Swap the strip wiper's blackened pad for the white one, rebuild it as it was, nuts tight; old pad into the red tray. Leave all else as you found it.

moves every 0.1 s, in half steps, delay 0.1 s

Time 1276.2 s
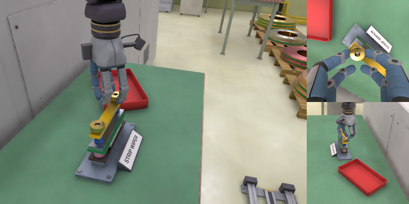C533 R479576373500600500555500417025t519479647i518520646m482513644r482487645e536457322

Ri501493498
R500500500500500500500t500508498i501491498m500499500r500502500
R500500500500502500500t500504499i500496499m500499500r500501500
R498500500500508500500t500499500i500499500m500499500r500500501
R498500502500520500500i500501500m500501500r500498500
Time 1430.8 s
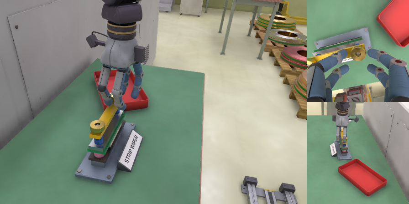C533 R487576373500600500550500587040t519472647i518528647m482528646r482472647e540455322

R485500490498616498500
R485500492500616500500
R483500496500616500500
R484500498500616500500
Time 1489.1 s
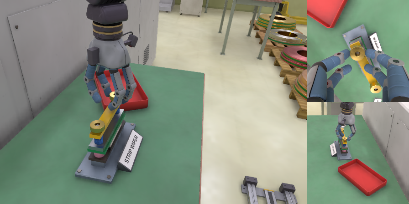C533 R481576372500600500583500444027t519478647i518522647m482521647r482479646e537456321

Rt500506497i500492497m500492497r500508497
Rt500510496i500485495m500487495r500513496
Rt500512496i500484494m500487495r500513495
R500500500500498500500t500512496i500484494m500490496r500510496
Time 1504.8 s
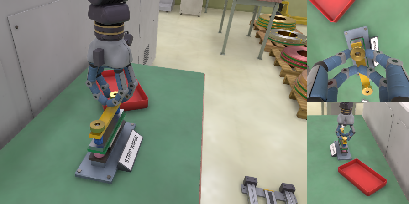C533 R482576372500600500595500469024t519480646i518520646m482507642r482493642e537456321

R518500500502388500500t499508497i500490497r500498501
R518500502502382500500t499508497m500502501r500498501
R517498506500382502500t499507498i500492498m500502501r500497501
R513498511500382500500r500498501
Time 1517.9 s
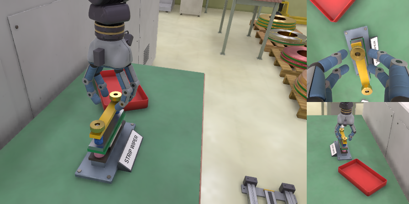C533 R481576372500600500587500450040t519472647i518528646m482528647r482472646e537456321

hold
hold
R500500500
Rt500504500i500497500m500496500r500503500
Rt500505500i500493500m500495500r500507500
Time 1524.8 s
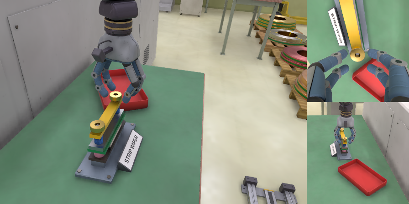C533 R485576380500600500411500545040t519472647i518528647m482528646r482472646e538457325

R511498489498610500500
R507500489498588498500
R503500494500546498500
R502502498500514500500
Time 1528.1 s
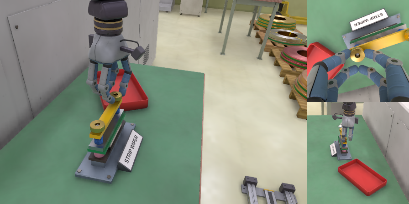C533 R479576377499600500470500405024t519480647i518520646m482508642r482493642e535458324

R502500482500384500500i501492497r500497501
R502500484500396500500i501491497
R505500487500418500500t500505498i501495498m500504501r500496501
R503500492500446500500i501495499m500504501r500495501
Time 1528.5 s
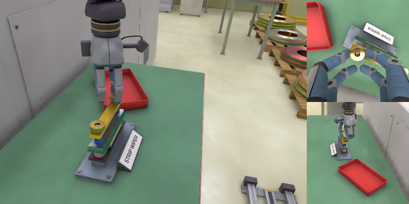C533 R479576374500600500543500410025t519479647i518521646m482512644r482490644e536457323

R502500496500474500500i501496499m500504501
Rt500506498i501495499m500501500r500499501
Ri501494498m500499500r500501500
Rt499507498i501493498
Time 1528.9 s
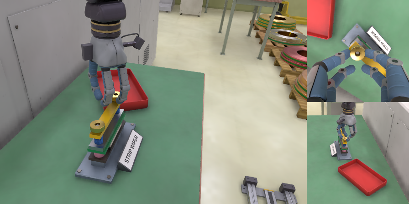C533 R480576373500600500558500419025t519479647i518520646m482514645r482487645e536457322

R500500500500504500500t500503499i500497499m500499500
R500500500500508500500t500499500i500500501m500501500r500499500
R498500502500520500500i500501500m500502500r500498500
R498500504500536500500i500501500
R497500508500560500500t500499500i500501500m500502500r500497500
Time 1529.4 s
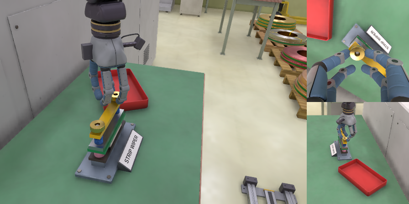C533 R479576373500600500553500415027t519478647i518521647m482515645r482487645e536457322

R497500512500588500500i500502500m500503500
R498500516498606500500t500496500i500505500m500506501r500494501
R502500518498614500500t500494500i500506500m500510501r500490501
R504500518500616500500r500490502
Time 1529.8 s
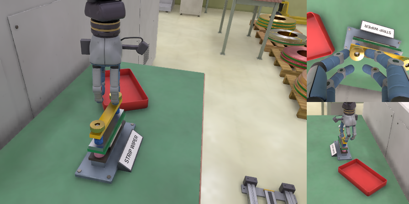C533 R479576376500600500490500401033t519475647i518524647m482519645r482482645e535458324

R508500515500616498500t500498500m500507501r500492501
R512500515498616500500r500495501
R514502513498616500500
R515500508500616500500
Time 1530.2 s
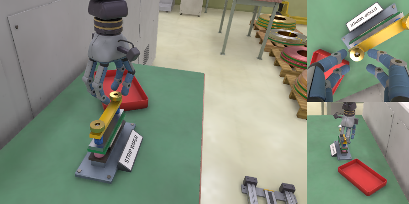C533 R481576379500600500421500439040t519471647i518528647m482527646r482473646e536458326

R517502504500616498500m500501500
R518500502498616500500
R516500498498616500500
R515498494500616500500
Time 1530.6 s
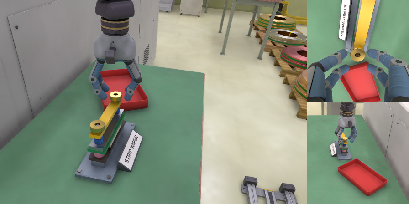C533 R484576380500600500401500516040t519471647i518528647m482528646r482472647e538457325

R515500490500616500500
R515500488498616500500
R511500487498616500500
R506502485498616498500
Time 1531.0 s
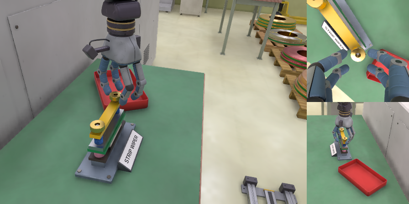C533 R487576378500600500444500583040t519471647i518528647m482528646r482472647e540456324

R504500483500616498500
R500500484500616500500
R498500482500616500500
R494502483498616500500
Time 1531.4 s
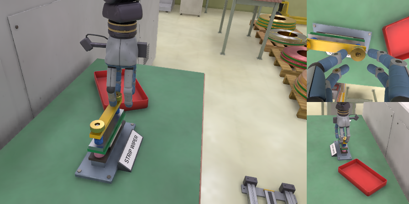C533 R488576375500600500521500598040t519471647i518528647m482528646r482472647e540455322

R490500485498616500500
R486500487500616500500
R485500490500616500500
R483500494498616500500
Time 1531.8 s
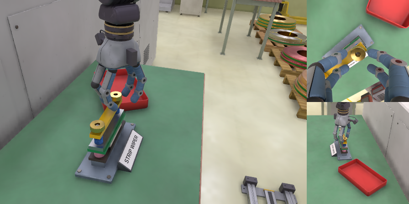C533 R486576372500600500580500560040t519471647i518528647m482528646r482472647e540455321

R484500498498616500500
R482500500498616500500
R482500502500616500500
R486500504500592498500
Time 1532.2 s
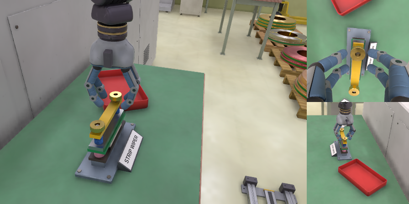C533 R482576371499600500596501473040t519471647i518528647m482528646r482472647e537456321

R494500503500548498500
hold
hold
hold
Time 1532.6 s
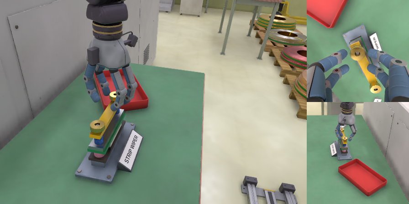C533 R481576372500600500583500445040t519471647i518528647m482528646r482472647e537456321

Rt500504500i500496500m500497500r500504500
Rt500506500i500495500m500493500r500505500
Rt500506500i500495500m500495500r500505500
Rt500506500i500495500m500495500r500505500
Rt500505500i500495500m500495500r500505500
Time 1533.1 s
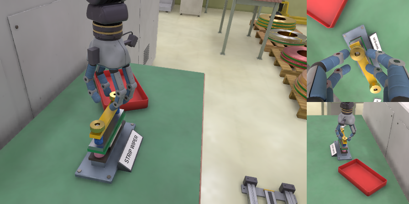C533 R481576372500600500583500445030t519477647i518523647m482523646r482477647e537456321

Rt500502499i500498499m500498499r500502499
Rt500506498i500493498m500493498r500507498
Rt500510496i500487495m500489496r500512496
Rt500512495i500484494m500486495r500514495
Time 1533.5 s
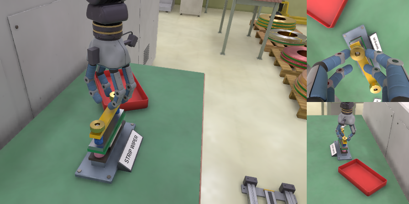C533 R481576372500600500584500445026t519479647i518521646m482518645r482482645e537456322

Rm500490496r500510496
R500500500500496500500t500513496i500483495m500493498r500507498
R502500500500486500500r500503499
R504498498500470500500
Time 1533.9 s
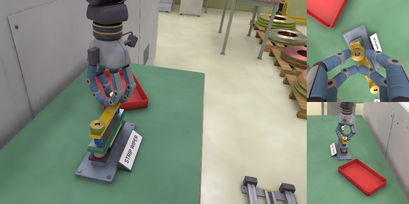C533 R481577372500600500585500447024t519480646i518520646m482507642r482493642e537456322

R508498497500450502500
R512500497500426502500t499510496i500486495m500501500r500499500
R516500498500402500500t499508497i500489496m500503501r500497501
R516500500502388500500t499507498i500491497m500505502r500496502
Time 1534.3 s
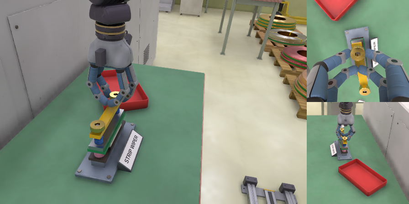C533 R483576371500600500599500484025t519480647i518521647m482507642r482493642e538455321

R516500502502382500500r500496502
R517498506502380500500i500489497m500502501r500498501
R516500512500380500500
R512500515500382500500r500501500
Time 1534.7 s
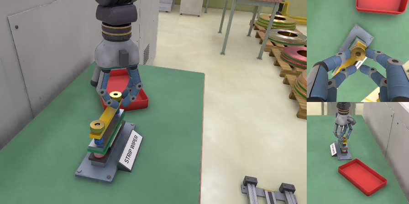C533 R486576372500600500579500562025t519481647i518521647m482511644r482489644e540455321

R508500515500382500500i500489497r500500499
R508500515502380500500i500491497m500501500r500499500
R502500518502380502500t499506498
R498500516500382500500i500491497m500502501r500498501
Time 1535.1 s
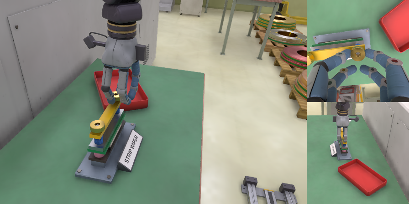C533 R487576376500600500508500600025t519480647i518521647m482511644r482489643e540455323

R496500517500382500500
R492500515500382500500t500505499i500493498m500502501r500497501
R492500515502380500500t500504499m500503501
R487500512502380500500r500497501
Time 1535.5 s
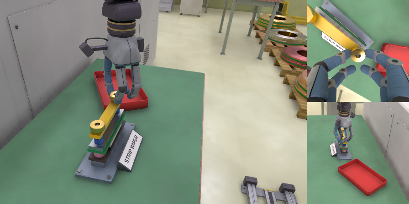C533 R487576379500600500433500574025t519480647i518521647m482513645r482487644e539457325

R483498508502380500500
R483500506500382500500i500494498
R482500500500382500500
R482500498500382502500
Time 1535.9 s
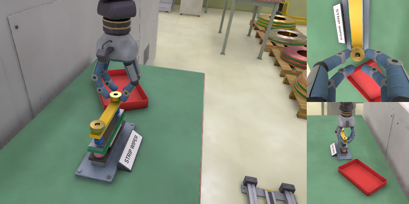C533 R483576380500600500400500500025t519480647i518521646m482515645r482485645e537458326

R481500494502382502500t499506498i501493498m500499499r500501499
R485500492502382502500t499505498i501494499m500501500r500499500
R486500487502382500500t499506498i501493499m500499500r500501500
R490500483500382500500i501494498
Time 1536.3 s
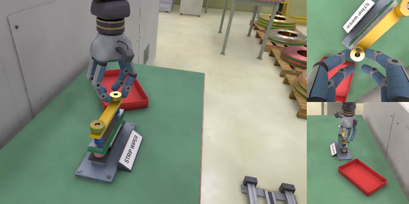C533 R480576379500600500432500426025t519479647i518521647m482515645r482485645e536458325

R492500483500382500500t500507497i501491497m500497499r500503499
R496500482500382500500t500509497i501491497m500496499r500504499
R500500482502380500500i501490497
R500498484502392502500t499511497i501488496m500495498r500505498
